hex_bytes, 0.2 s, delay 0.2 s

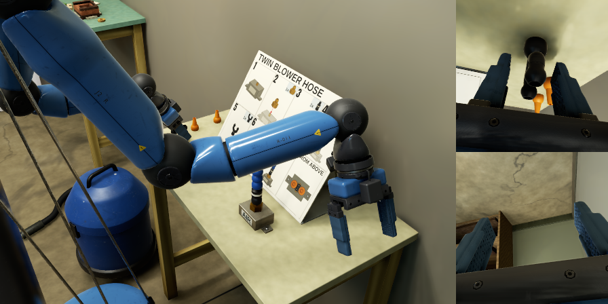R 249 595 594, 20 89 -41, 90 0 44, 94. L -155 742 1206, 40 87 30, -60 0 80, 49. Camera 779, -1 56 83, 100 1 0

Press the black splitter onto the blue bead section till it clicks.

8008008008008008000008027FF80580780080CE7D
